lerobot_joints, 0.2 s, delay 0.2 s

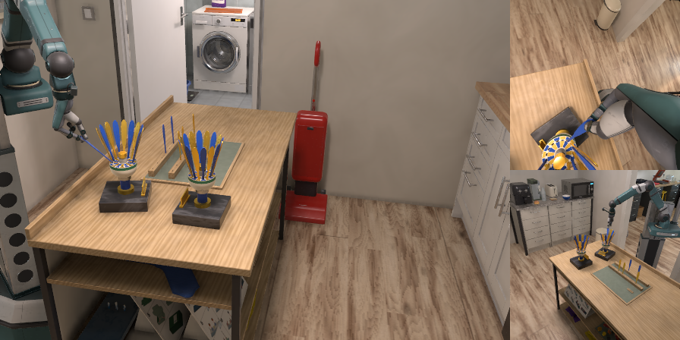R joints 91 31 96 54 109, 79 -535 265, 57 -18 -80, -75 28 -60, 0, tips 15 38 124, 17 51 125, 6 45 63. Torso joints 730. Base. Camera -400 -1989 882, 57 69 -45, 78 -62 3
{"j1.pos": 90.9, "j2.pos": 31.3, "j3.pos": 95.7, "j4.pos": 54.1, "j5.pos": 108.5, "grip.pos": 0, "thumb_x.pos": 15.2, "thumb_y.pos": 38.5, "thumb_z.pos": 124.2, "index_x.pos": 16.7, "index_y.pos": 50.7, "index_z.pos": 125.4, "middle_x.pos": 6.3, "middle_y.pos": 45.5, "middle_z.pos": 62.8, "t1.pos": 730.3, "forward.pos": 0.0, "left.pos": 0.0, "turn_left.pos": 0.0}

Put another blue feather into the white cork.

{"j1.pos": 90.7, "j2.pos": 32.0, "j3.pos": 96.0, "j4.pos": 53.1, "j5.pos": 108.7, "grip.pos": 0, "thumb_x.pos": 16.1, "thumb_y.pos": 46.5, "thumb_z.pos": 121.7, "index_x.pos": 17.7, "index_y.pos": 44.2, "index_z.pos": 123.4, "middle_x.pos": 6.3, "middle_y.pos": 45.5, "middle_z.pos": 62.7, "t1.pos": 730.3, "forward.pos": 0.0, "left.pos": 0.0, "turn_left.pos": 0.0}
